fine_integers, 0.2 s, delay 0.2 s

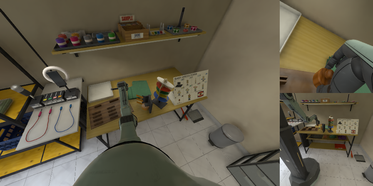R 832 24 889, 1 0 -100, 99 -17 1, 24, tips 19 27 149, 21 85 150, 8 54 76, -14 51 68. Base. Head -11 48. Camera 108 -15 1663, 66 -13 -74, -19 -98 0
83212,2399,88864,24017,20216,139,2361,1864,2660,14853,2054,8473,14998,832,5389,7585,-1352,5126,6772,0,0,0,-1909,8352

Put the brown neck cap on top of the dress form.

82142,-1980,95455,23981,20365,52,867,2228,6081,13758,2563,5049,13787,835,5323,7635,-1348,5058,6811,1,1,2,-1901,8352
